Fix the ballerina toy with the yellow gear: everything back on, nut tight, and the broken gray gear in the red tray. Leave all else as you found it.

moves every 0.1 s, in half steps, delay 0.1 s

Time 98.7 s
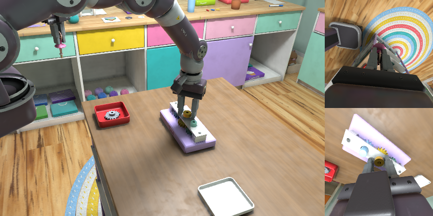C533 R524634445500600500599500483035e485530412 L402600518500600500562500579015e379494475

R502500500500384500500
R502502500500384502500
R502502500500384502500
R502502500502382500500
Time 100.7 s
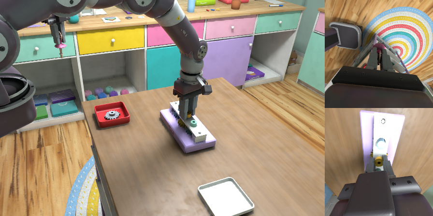C533 R524634445500600501586500550025e485530412 L402600518500600500562500579015e380494475

R502502500498612500500
R502502500498610500500
R502502500498610500500
R502502500498612500500
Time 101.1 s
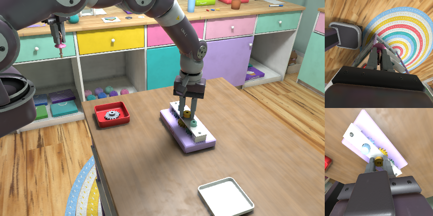C533 R524634445501600501595500468025e485530412 L402600518500600500562500579015e380494475

R502502500498610502500
R502502500498610502500
R502502500498610500500
R502502500498612500500
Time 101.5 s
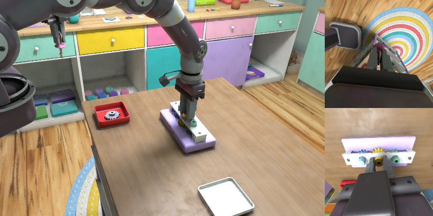C533 R524634445501600500539500408025e485530412 L402600518500600500562500579015e379494475

R502502500498612500500
R502502500498612500500
R502502500498610500500
R502502500498610500500
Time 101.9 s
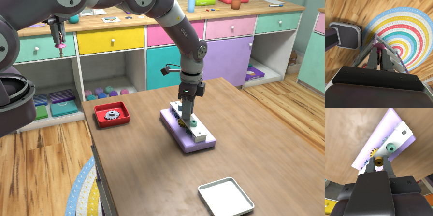C533 R524634445500600500457500410025e485530412 L402600518500600500562500579015e379494475

R502502500498612500500
R502502500498610500500
R502502500498610500500
R502502502498610500500
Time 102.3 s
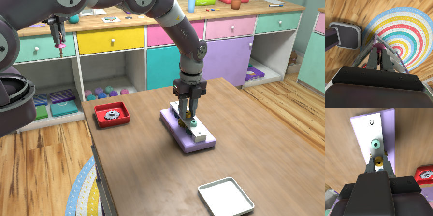C533 R524634445500600500404501472025e485530412 L402600518500600500562500579015e379494475

R502502502498612500500
R502502502498610500500
R502502502500584500500
R502502502500542500500
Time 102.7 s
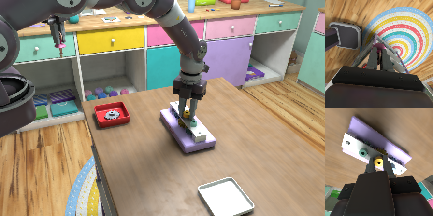C533 R524635445500600500414500551025e485531412 L402600518500600500562500579015e379494475

hold
hold
R502502502500500500510
hold
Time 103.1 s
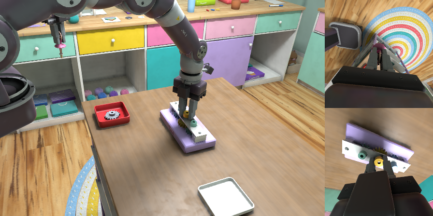C533 R524635445500600500420500560025e485530412 L402600518500600500562500579015e380494475

R502502500
hold
R502502500500492502500
R502502500500450502500
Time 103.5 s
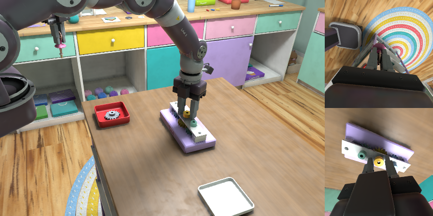C533 R524635445500600500419500559035e484530412 L402600518500600500562500579015e379494475

R502502500500406500500
R502500500500386500500
R502500500500382502500
R502502500500380502500
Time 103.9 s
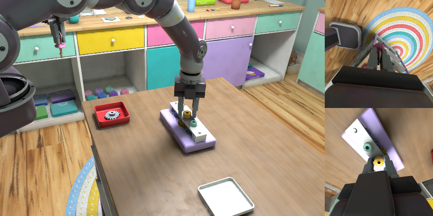C533 R524634445500600500400500494035e484531413 L402600518500600500562500579015e380494475

R502502500502382502500
R502500500502384502500
R502500500500384500500
R502502500500382500500
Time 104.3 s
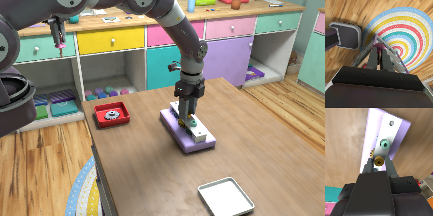C533 R524634445500600500442500419035e485531412 L402600518500600500562500579015e380494475

R502502500500382502500
R502502500500384502500
R502502500502382502500
R502502500502382500500
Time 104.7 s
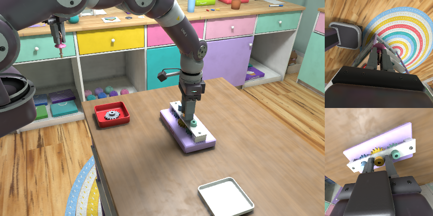C533 R524635446500600500528500404035e485531413 L402600518500600500562500579015e379494475

R502502500500384500500
R502502500500382500500
R502502500500382500500
R502500500500382500500
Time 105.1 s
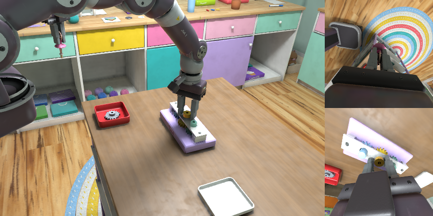C533 R524635445500600500592500461035e485531412 L402600518500600500562500579015e379494475

R502500500500382502500
R502502500500382502500
R502502500502382500500
R502502500502382500500
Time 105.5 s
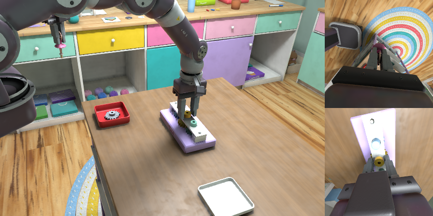C533 R524635445500600500588500548035e485531412 L402600518500600500562500579015e379494475

R502502500500384500500
R504500499500384500500
R502500500500388502500
R502502500500418502500
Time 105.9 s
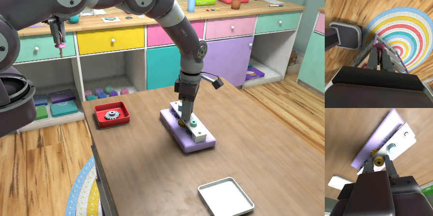C533 R524634445500600500518500598035e485531412 L402600518500600500562500579015e379494475

R502502500502452500465
R502500500502478500500
R502502500500494500500
hold
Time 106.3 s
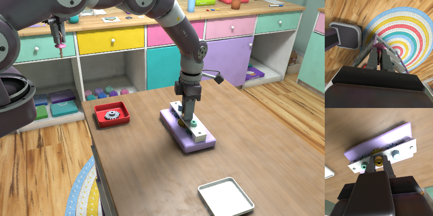C533 R524635445500600500486500599025e485531412 L402600518500600500562500579015e380494475

R502500500500508500500
R502502500500548500500
R502502500500588500500
R502502500498606500500
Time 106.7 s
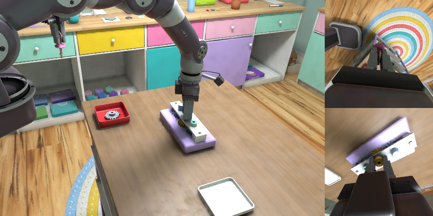C533 R524635445500600500510500599025e485531412 L402600518500600500562500579015e380494475

R502502500498612500500
R502502500498610500500
R502502500498610500500
R502502500498610500500
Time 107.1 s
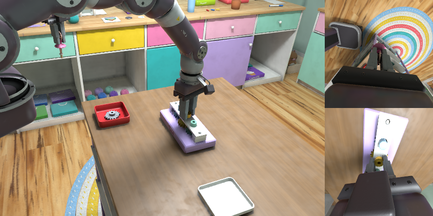C533 R524635445500600501581499559025e485531412 L402600518500600500562500579015e380494475

R502502500498610500500
R502502500498610500500
R502502500498612500500
R502502500498612500500
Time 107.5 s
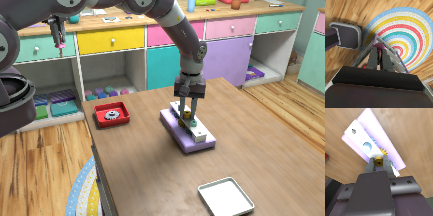C533 R524635445501600501598500479025e485530412 L402600518500600500562500579015e380494475

R502502500498612500500
R502502500498610500500
R502502500498610500500
R502502500498612500500
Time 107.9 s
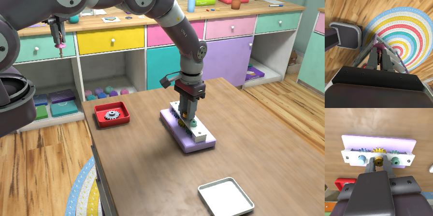C533 R524635445501600500549500413025e485531412 L402600518500600500562500579015e380494475

R502502500498612500500
R502502500498612500500
R502502500498612500500
R502502500498612500500
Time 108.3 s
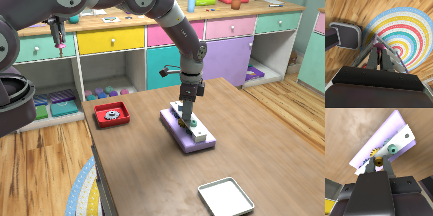C533 R524635445501600500467500406025e485531412 L402600518500600500562500579015e380494475

R502502500498610500500
R502502500498610500500
R502502500498612500500
R502502500498612500500
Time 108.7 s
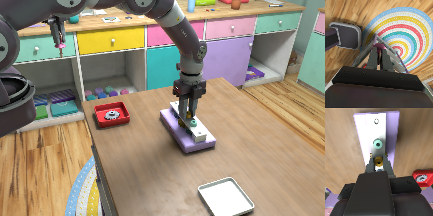C533 R524635445501600500407501462025e485531412 L402600518500600500562500579015e379494475

R502502500498610500500
R502502500500610500500
R502502500500604500500
R502502500500566500500
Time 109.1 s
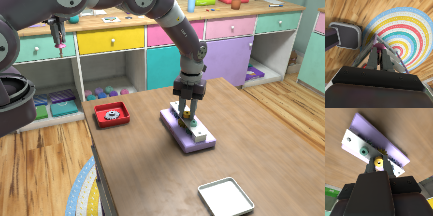C533 R524635445500600500410500543025e485531412 L402600518500600500562500579015e379494475

hold
hold
hold
R502502500500500500510
hold
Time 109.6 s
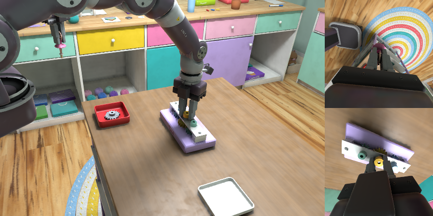C533 R524635445500600500420500560025e485531412 L402600518500600500562500579015e380494475

hold
hold
R502500502500474500500
R502500502500426502500
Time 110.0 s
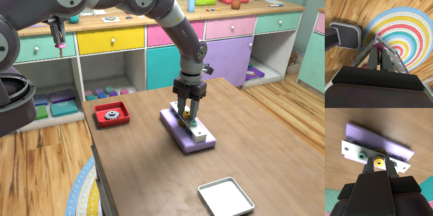C533 R524635445500600500420500560035e485531412 L402600518500600500562500579015e380494475

R502502500500392502500
R502502500500384500500
R502500500502384500500
R502500500502382502500
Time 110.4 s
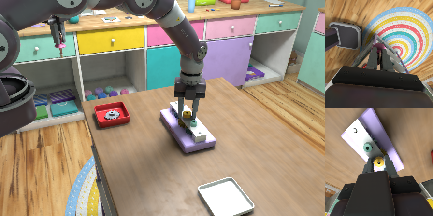C533 R524635445500600500400500494035e485531413 L402600518500600500562500579015e380494475

R502502500500382502500
R502502500500382500500
R502502500500382500500
R502502500500384502500
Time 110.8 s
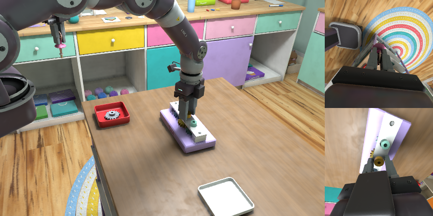C533 R524635445500600500443500418035e484531412 L402600518500600500562500579015e380494475

R502502500500384502500
R502502500502382500500
R502500500502382500500
R502500500500384502500
